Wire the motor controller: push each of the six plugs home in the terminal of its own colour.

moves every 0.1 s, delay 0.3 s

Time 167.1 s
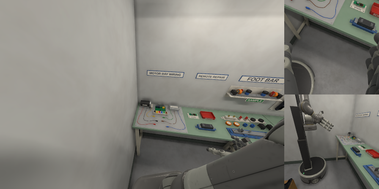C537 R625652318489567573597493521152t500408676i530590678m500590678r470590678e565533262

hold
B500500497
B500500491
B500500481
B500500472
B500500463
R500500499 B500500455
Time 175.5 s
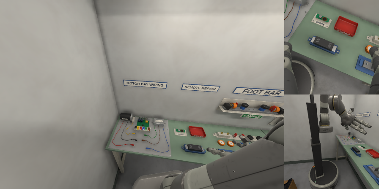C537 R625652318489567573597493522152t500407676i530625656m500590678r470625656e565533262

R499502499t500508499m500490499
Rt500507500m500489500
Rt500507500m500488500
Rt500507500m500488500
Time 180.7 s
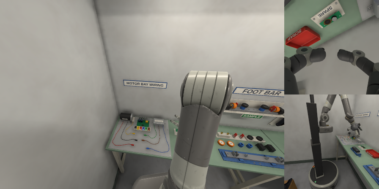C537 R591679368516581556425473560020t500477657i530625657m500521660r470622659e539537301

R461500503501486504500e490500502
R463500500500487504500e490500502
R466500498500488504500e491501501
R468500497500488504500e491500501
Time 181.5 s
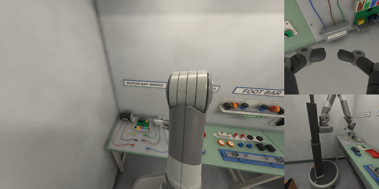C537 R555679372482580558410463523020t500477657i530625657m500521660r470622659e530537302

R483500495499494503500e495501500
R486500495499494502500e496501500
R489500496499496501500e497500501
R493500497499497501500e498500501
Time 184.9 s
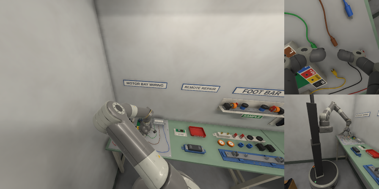C537 R505709367498599489438490423020t500477657i530625657m500521660r470622659e466576311

R486508500498483486500e476531475
R486506500498484487500e479529475
R486504500499485488500e482526475
R487504501500487489500e484525475
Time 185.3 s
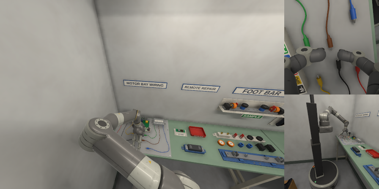C537 R499714366522596486461496408020t500477657i530625657m500521660r470622659e453590301

R488503501500488489500
R489502501500489490500
R490502500500491492500
R491501500500492494500
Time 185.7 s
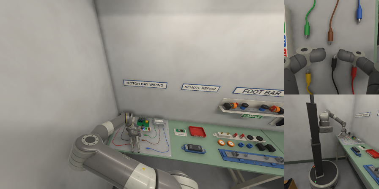C537 R493715367542590492482499402020t500477657i530625657m500521660r470622659e444602290

R493501501500494495500
R494500501501496496500
R497500500501497497500
hold
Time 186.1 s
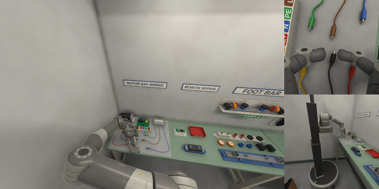C537 R489716367555584499497500400020t500477657i530625657m500521660r470622659e441610283

hold
R500501500
R497507498
R494513496
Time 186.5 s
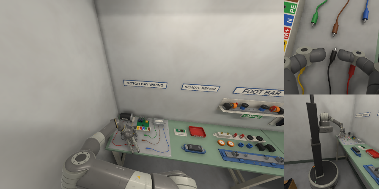C537 R487716368558581502502501400020t500477657i530625657m500521660r470622659e440612280

R495514497
R498512499
R501510500
R501507500
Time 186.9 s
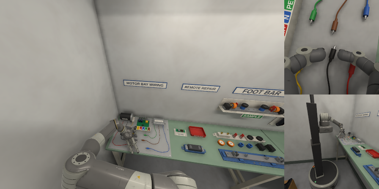C537 R486719367558581502502501400020t500477657i530625657m500521660r470622659e440614280

R500504500
Rr500502498
Rr500502498
R500501500500500500500r500503497
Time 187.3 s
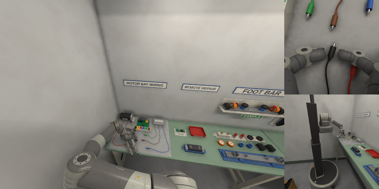C537 R486723366558581502502501400020t500477657i530625657m500521660r470623659e439617280

hold
R500501500m500500501
R500502500r500503496
hold
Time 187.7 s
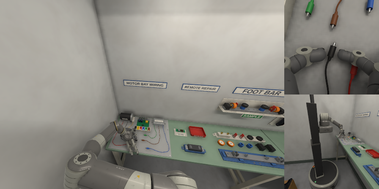C537 R485724366558582501502500400020t500477657i530625657m500521660r470623658e439617281

Rr500503496
Rr500503496
Rr500504495
Rt500504501m500496500r500503497
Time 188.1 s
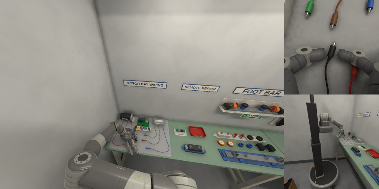C537 R485724366558582501502500400020t500477657i530625657m500521660r470624658e439617281

Rm500495500r500502498
Rt500504501m500495500r500501499
R500502500t500504500m500495500
Rm500495500
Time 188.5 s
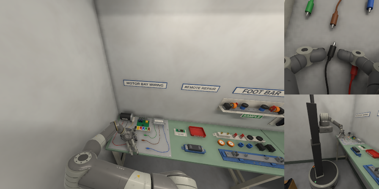C537 R485724366558582501502500400017t500479658i530625657m500519660r470624658e440617281

Rt500503500m500495500
Rt500499500m500499499
Rt500506496i500496503m500488492r500499501
Rt500514491i500493506m500477483r500496504
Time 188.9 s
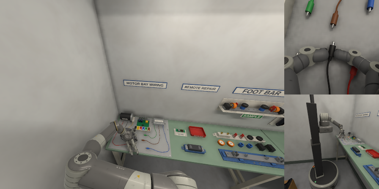C537 R485724366558582501502500400008t500483658i530625657m500514660r470623658e439617281

Rt500519487i500493506m500470477r500492507
R501501500i500492506m500470478r500490508
R501498500t500521487i500492506m500469478
R501494501t500521486i500492506m500469477
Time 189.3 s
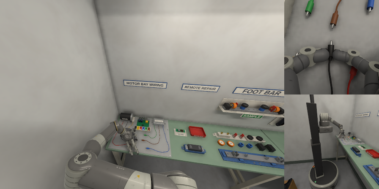C537 R485724366558582501502500400005t500483657i530620660m500512659r470623659e439617281

R501490502i500492505
R500488501i500492505r500492506
R500486501i500492505r500492506
R501486500t500519486i500492505m500470477r500492505
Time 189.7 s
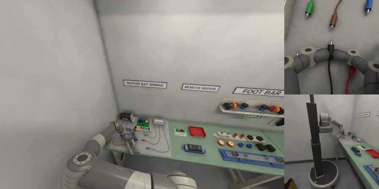C537 R485722366558582501502500400005t500484658i530611667m500512660r470618663e440616281

R501491500t500516489i500492504m500474482r500492505
R500497500t500513491i500491504m500479486r500492505
Rt500510494i500491504m500484491r500492505
Ri500493503m500485491r500493504
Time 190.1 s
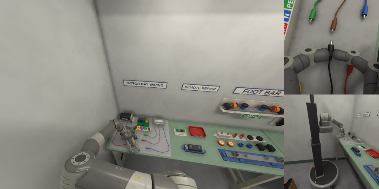C537 R485717366558582502502501400005t500484658i530602673m500512660r470609669e440613279

R500498500i500497501r500497501
R501491501501501504500
R501484503503502509500i500502499r500499500
R502480506504504515500r500497501
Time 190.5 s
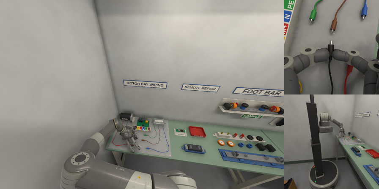C537 R485717366558581502502501400005t500484658i530592677m500511660r470600675e440612279

R502480508505506520500e514456511
R501483511506507523500t500511493i500502500m500483490r500497501e519453516
R501485512507507524500t500510494i500501500m500485491r500497501e523452519
R501488513507507525500e528453524
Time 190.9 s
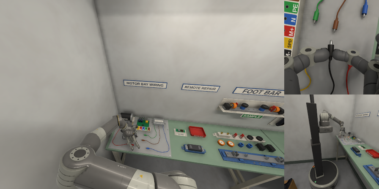C537 R485710368543590503497505400005t500484658i530593677m500511660r470598675e442602280

R501491513506507525500t500512492m500482488
R501493514506507524500t500514491m500478486
R501494514507507524500t500516489m500475483
R501496514507507524500t500518487m500473480
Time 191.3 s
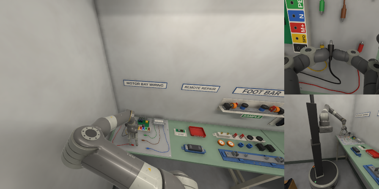C537 R485705374509599510482512402005t500484658i530594677m500512660r470594676e452582288

R500497514507506524500t500520486m500470477e536484535
R500499515507506525500t500521485m500469476e533494537
R499500515507506525500t500522485m500467475e532501541
R499502517507506525500e532508544
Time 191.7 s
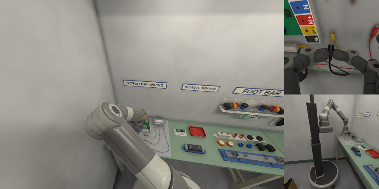C537 R484702380476595521467513406005t500484658i530594677m500511660r470594676e468567302

R499504518507507525500e533515546
R499507518506506524500e533522546
R498508518506505522500
R498511516505504517500
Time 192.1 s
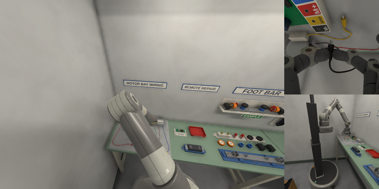C537 R483702388447577535454508412004t500484658i530594677m500511661r470594676e482566318

R498514514503502511500
R497517510
R497517506500500502500t500521485m500468476
R499510502t500520487i500499500m500470478r500499501
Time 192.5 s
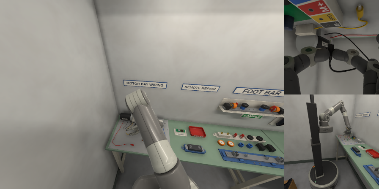C537 R482705396432557545446501416004t500484658i530594677m500511661r470594676e494576335

R500503500t500517490i500496501m500474483r500495502
Rt500514492i500495502m500479487r500494502
Rt500512493i500498501m500481488r500497501
R500501500i500501500r500501499
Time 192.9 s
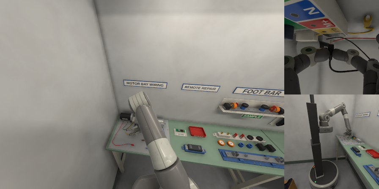C537 R482710398430555546445500416004t500484658i530593677m500511661r470594677e497583341

R502502499i500503499r500504499
R503504498499500501500
R502506498
R501506500i500502499r500501499
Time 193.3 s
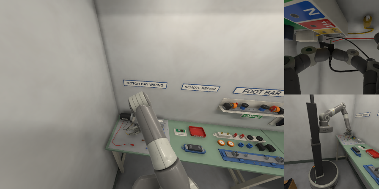C537 R482711398430555546445500416004t500484659i530591678m500511661r470590678e497583341

R500504500
R500503499t500513492m500479487
Rt500515490m500476484
R500503500t500517489m500473481r500501500
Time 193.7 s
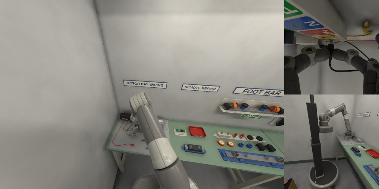C537 R483713398429555545446499416004t500484659i530593677m500512661r470593677e498585343

Rt500519487m500470478
R501504500t500521485m500467475
Rt500523484m500465472
R500504499
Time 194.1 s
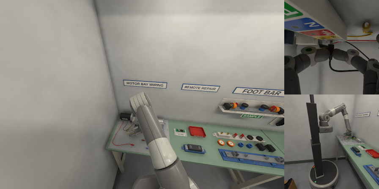C537 R483713398429554545446499416004t500484659i530594677m500512661r470595676e498585343

R500504499500500500500
R500505499
hold
hold
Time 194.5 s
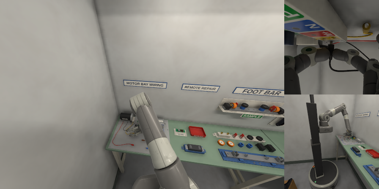C537 R483713398429554545446499416004t500484659i530594677m500512661r470595676e498586343

R499502500i500501500
R500501500t500517488i500508496m500473480r500508496
Rt500504495i500517491m500492492r500517491
R500500500t500495499i500522486m500506498r500522487
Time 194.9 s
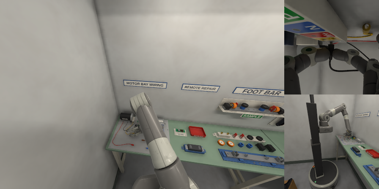C537 R483713398429554545446500416004t500484659i530594677m500512661r470595676e498586343

R500498500t500494500i500516490m500508499r500519487
R499496500t500494500i500515488m500509500r500514489
R497494501i500510492m500505501r500509492
R495493503t500499500
